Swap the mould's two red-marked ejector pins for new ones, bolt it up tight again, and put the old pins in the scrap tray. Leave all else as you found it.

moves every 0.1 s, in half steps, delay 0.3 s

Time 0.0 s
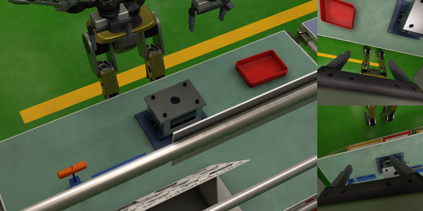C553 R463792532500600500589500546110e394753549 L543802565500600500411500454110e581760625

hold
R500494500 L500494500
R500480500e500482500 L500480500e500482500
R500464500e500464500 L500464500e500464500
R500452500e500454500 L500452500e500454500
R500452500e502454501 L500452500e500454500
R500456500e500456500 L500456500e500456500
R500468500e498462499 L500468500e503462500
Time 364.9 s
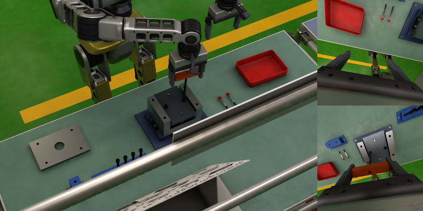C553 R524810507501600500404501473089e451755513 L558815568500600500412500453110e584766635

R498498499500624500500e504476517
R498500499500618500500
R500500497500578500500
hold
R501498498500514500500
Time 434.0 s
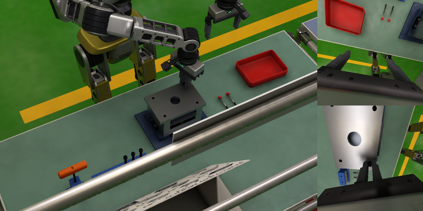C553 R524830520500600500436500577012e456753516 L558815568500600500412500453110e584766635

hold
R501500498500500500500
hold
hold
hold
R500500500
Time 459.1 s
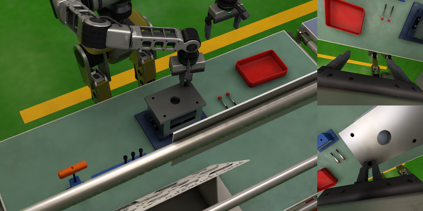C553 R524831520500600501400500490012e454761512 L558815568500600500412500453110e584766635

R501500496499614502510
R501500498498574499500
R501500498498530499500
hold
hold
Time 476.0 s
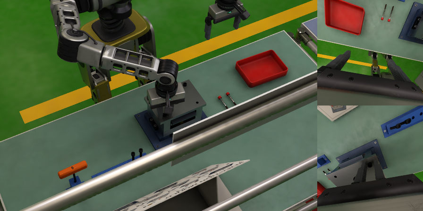C553 R507831487500600500408500461022e437766503 L558815568500600500412500453110e584766635

R500500500500382500500
R500500500500382500500
R500500500502382501500e501508498
R500500500502382501500
R502500501500382500500
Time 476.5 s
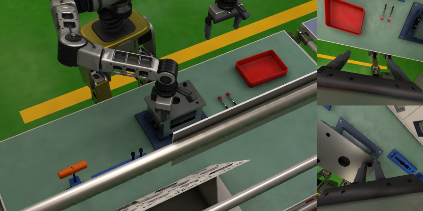C553 R507831487500600500480500402022e437769502 L558815568500600500412500453110e584766635

R500500500500384500500
R500500500500384500500
R500500500500382500500e498504499
R499500502503382500500
R500500500502382501500
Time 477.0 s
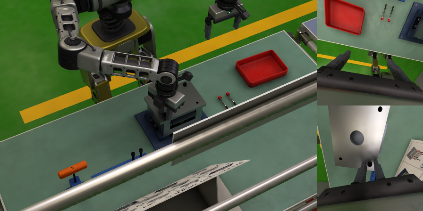C553 R507830487500600500583500444022e436772501 L558815568500600500411500453110e584766635

R500502500500382500500
R500500500500382500500
R500500500500382500500
R500500500500390500500e500500500
R500500500500430500500
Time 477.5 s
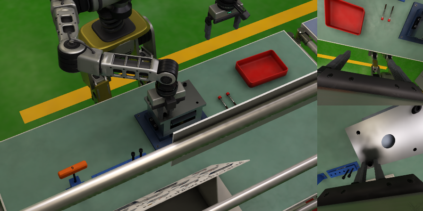C553 R507831487500600500588500547022e436774501 L558815568500600500411500453110e584766635

hold
hold
hold
R500500500500516500478
R500500500500536500500
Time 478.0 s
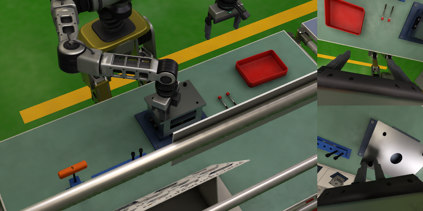C553 R507830487500600500543500590022e436775501 L558815568500600500412500453110e584766635

R500500500500570500500
R500500497500600500500
R500500497500614500500
R500500497500618500500
R500500497500618500500e500486503
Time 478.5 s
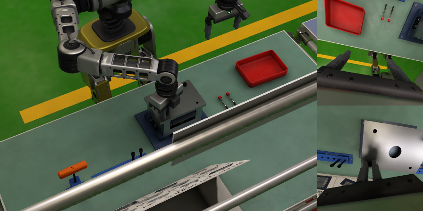C553 R507831487500600500573500568012e436775501 L558815568500600500412500453110e584766635

R501500498499618502500
R501500498499618502500
R501500498497618500500
R501500498498618499500
R501500498498618499500
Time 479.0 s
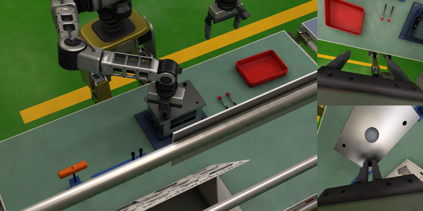C553 R507831487500600500595501469012e436773501 L558815568500600500412500453110e584766635

R501500498500618500500
R501500498500616500500e502484504
R501500498498616499500
R501500498497618500500
R500500497499618502500
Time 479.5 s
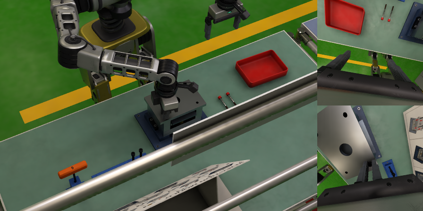C553 R507831487500600501517501402012e437771502 L558815568500600500412500453110e584766635

R500500497500618500500
R500500497498618499500
R500500497497618500500e503484505
R500500497499618502500
R500500497500618500500
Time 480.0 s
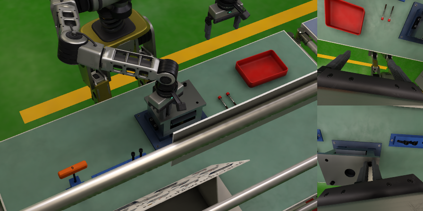C553 R507831487500600501422500438012e437768502 L558815568500600500412500453110e584765635

R500500497500618500500
R500500497499618502500e508480509
R500500497499618502500
R500500497499618502500
R500500497499618502500
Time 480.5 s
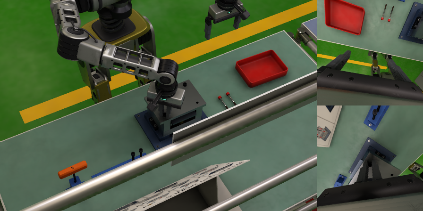C553 R507831487500600501408500540012e437765504 L558815568500600500412500453110e584766635

R500500497500610500500
R500500497500570500500
hold
hold
hold
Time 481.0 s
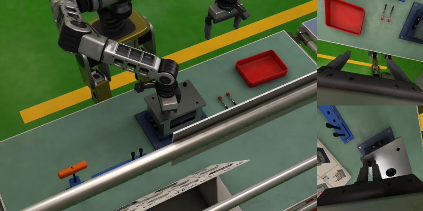C553 R507831487500600501486500599012e439760506 L558815568500600500412500453110e584766635

R500500497500484500510
R500500497500464500500
R498500499500430500500
R499500502500400500500
R499500502500384500500e497510495
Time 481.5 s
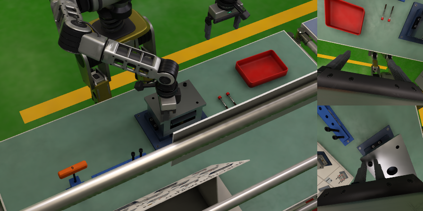C553 R507831487500600500483500599022e439760506 L558815568500600500411500453110e584766635

R500500500500382500500
R500500500500382500500
R500500500500382500500
R500500500500382500500
R500500500500382500500
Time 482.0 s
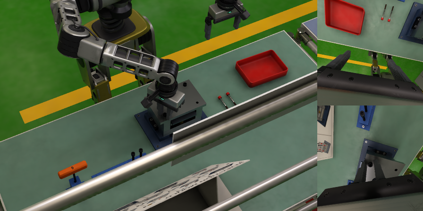C553 R507831487500600500410500544022e438763504 L558815568500600500412500453110e584765635

R500500500500382500500
R500500500500382500500
R502500501500382500500e500508497
R500500500500382500500
R500500500501382498500
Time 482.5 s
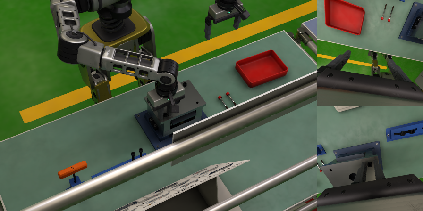C553 R507831487500600500419500442022e437767503 L558815568500600500412500453110e584766635

R500502500502384501500
R500500500500384500500
R502500501500382500500e498506499
R500500500500382500500
R500500500502382501500
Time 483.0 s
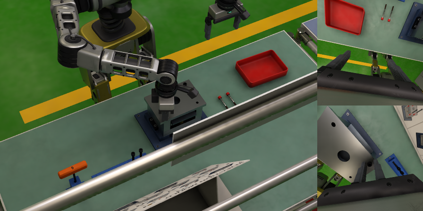C553 R507831487500600500512500401022e436770502 L558815568500600500412500453110e584765635

R500500500502382501500
R500500500500382500500
R500500500501382498500
R498500499500382500500e500500500
R500498500500382500500
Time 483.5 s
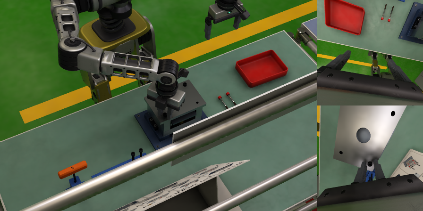C553 R507831487500600500593500464022e436773501 L558815568500600500412500453110e584765635

R502498501500382500500
R500500500500382500500
R498500499500390500500
R500500500500430500500
hold
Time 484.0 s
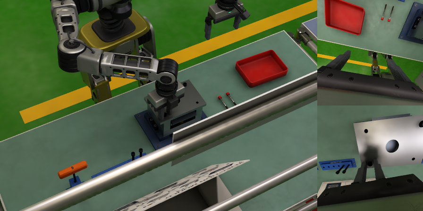C553 R507830487500600500575500566022e436774501 L558815568500600500412500453110e584766635

hold
hold
R500500500500516500478
R500500500500536500500
R498500499500570500500
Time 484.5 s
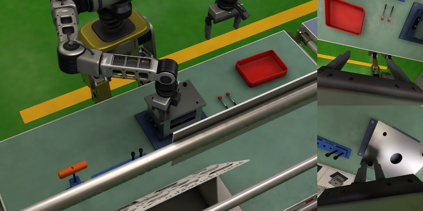C553 R507830487500600500542500591022e436776500 L558815568500600500412500453110e584766635

R498500499500600500500
R498500499500614500500e502488501
R500500500500618500500
R500500500500618500500
R500500500500618500500
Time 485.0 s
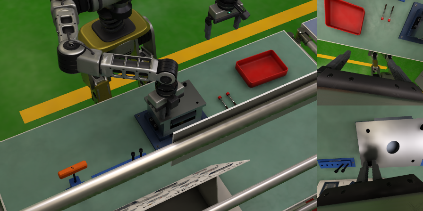C553 R507830487500600500585500552012e436775501 L558815568500600500412500453110e584766635

R500500500500618500500
R501500498500618500500e505486504
R501500498500618500500
R501500498500618500500
R501500498500618500500
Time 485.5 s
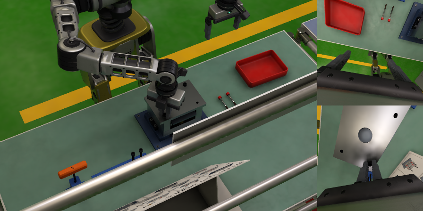C553 R507830487500600500586500450012e436773501 L558815568500600500411500453110e584765635

R501500498500618500500
R501500498500618500500
R501500498500618500500e502484504
R501500498499618502500
R500500497499618502500
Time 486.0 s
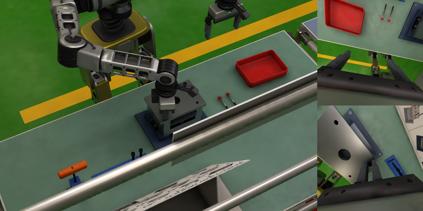C553 R507831487500600500496500400012e436770502 L558815568500600500412500453110e584766635

R500500497498618499500
R500500497497618500500
R500500497499618502500
R500500497500618500500e505482507
R500500497500618500500
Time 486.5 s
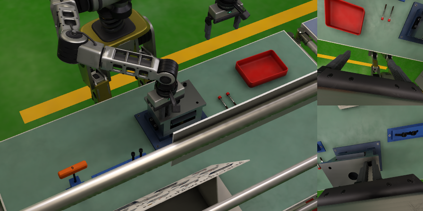C553 R507831487500600500410500456012e437767503 L558815568500600500412500453110e584765635

R500500497499618502500
R500500497499618502500
R500500497499618502500
R500500497499618502500
R500500497500610500500
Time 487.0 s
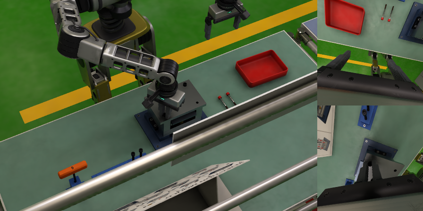C553 R507831487500600500419500558012e438763504 L558815568500600500412500453110e584766635

R500500497498570499500
hold
hold
hold
R500500497500484500510
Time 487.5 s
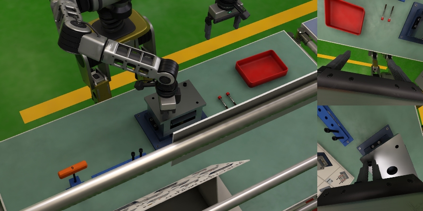C553 R507831487500600500490500600012e439760506 L558815568500600500412500453110e584766635

R500500497500464500500
R498500499500430500500
R500502500500400500500e498508496
R500502500500384500500
R502500501500382500500
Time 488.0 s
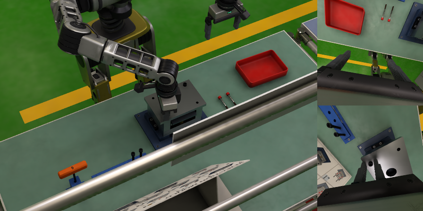C553 R507831487500600500473500596022e439761505 L558815568500600500411500453110e584766635

R500500500500382500500
R500500500500382500500
R500500500500382500500
R500500500500382500500
R500500500500382500500
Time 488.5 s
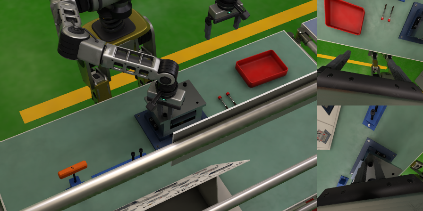C553 R507831487500600500403500524022e438764504 L558815568500600500412500453110e584765635

R500500500500382500500
R499500502500382500500e498504499
R500500500501382498500
R500500500501382498500
R500500500500382500500
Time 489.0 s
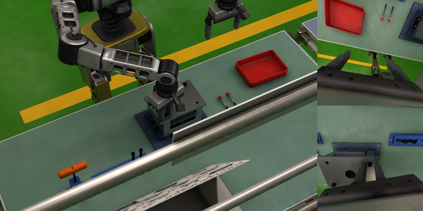C553 R507831487500600500433500426022e437768502 L558815568500600500412500453110e584765635

R500500500500382500500
R500500500500382500500
R500500500500382500500
R500500500500382500500
R500500500500382500500e500500500
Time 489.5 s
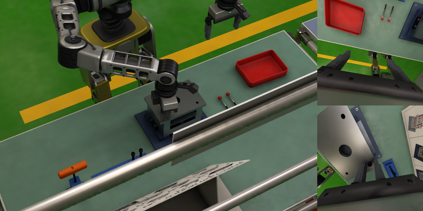C553 R507831487500600500534500406022e436771502 L558815568500600500412500453110e584766635

R500500500500382500500
R502498501500382500500
R500500500502382501500
R500500500502382501500
R500500500500382500500
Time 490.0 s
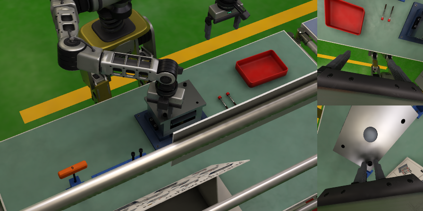C553 R507830487500600500599500486022e436773501 L558815568500600500412500453110e584766635

R500500500500382500500
R500500500500390500500
R500500500500430500500
hold
hold
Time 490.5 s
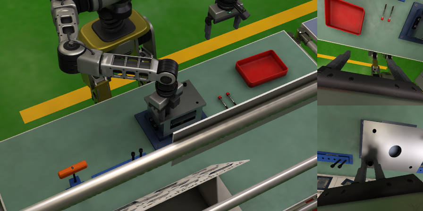C553 R507830487500600500559500580022e436776501 L558815568500600500412500453110e584766635

hold
R500500500500516500478
R500500500500536500500e502490501
R500500500500570500500
R500500500500600500500
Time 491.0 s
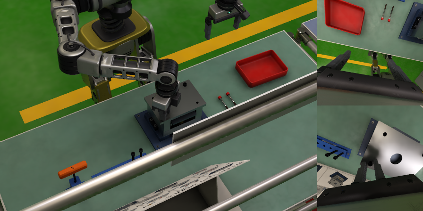C553 R507830487500600500542500591022e436776500 L558815568500600500412500453110e584766635

R500500500500614500500
R500500497500618500500
R500500497500618500500
R500500497499618502500
R500500497499618502500e502484504
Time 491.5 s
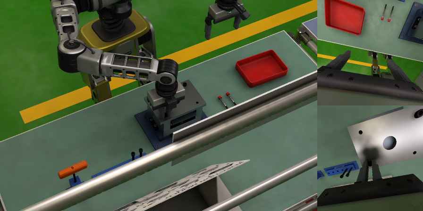C553 R507831487500600500594500534012e436775501 L558815568500600500412500453110e584765635

R501500498499618502500
R501500498499618502500
R500500497498618499500
R500500497498618499500
R500500497499618502500
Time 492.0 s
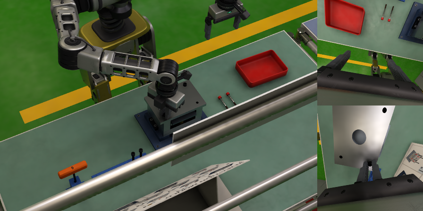C553 R507831487500600500574501433012e436772501 L558815568500600500412500453110e584766635

R500500497499618502500
R500500497497618500500e502484504
R500500497498618499500
R500500497498618499500
R500500497499620502500
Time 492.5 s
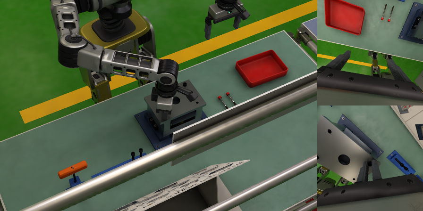C553 R507831487500600501487501401012e437770502 L558815568500600500412500453110e584766635

R500500497499618502500e505482507
R500500497499618502500
R500500497499618502500
R500500497499618502500
R500500497499618502500
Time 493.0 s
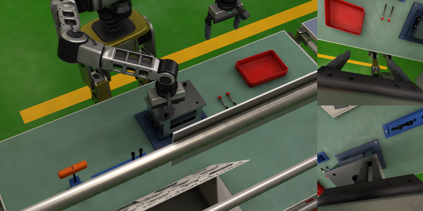C553 R507831487500600501403500476012e437767503 L558815568500600500412500453110e584765635

R500500497497618500500
R500500497497618500500
R500500497500618500500e507478511
R500500497500610500500
R500500497500570500500
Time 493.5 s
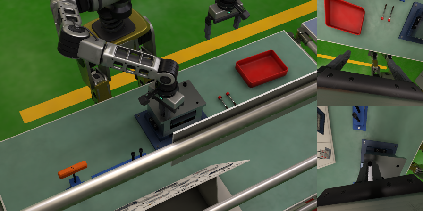C553 R507831487500600500433500574012e438763504 L558815568500600500412500453110e584765635

R500500497499528502500
hold
hold
R500500497498482499510
R500500497500462500500
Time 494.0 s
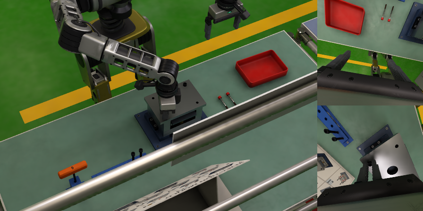C553 R507831487500600500491500600012e439760506 L558815568500600500412500453110e584766635

R500500500500430500500
R500500500500402500500
R499500502500388500500
R500500500500386500500
R500500500500386500500
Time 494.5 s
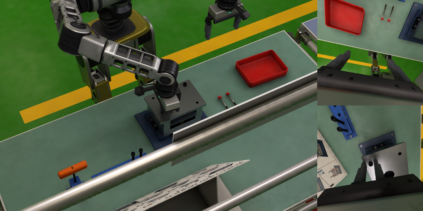C553 R507831487500600500455500589022e439761505 L558815568500600500411500453110e584766635

R500500500500386500500
R500500500500386500500
R500500500500386500500
R500500500500386500500e500506497
R500500500500386500500
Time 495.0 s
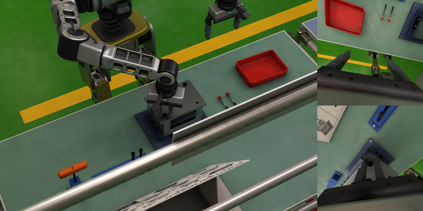C553 R507831487500600500401500517022e437765503 L558815568500600500411500453110e584766635

R502500501500386500500
R500500500500386500500
R500500500500386500500
R500500500502392501500
R500500500502432501500
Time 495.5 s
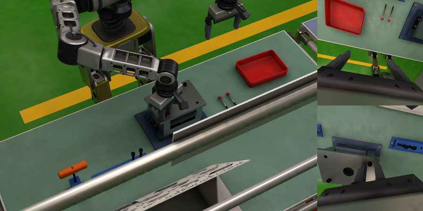C553 R507831487500600500444500417022e437768502 L558815568500600500412500453110e584766635

R500500500500474500500
hold
hold
R500500500500516500478
R500500500500538500500
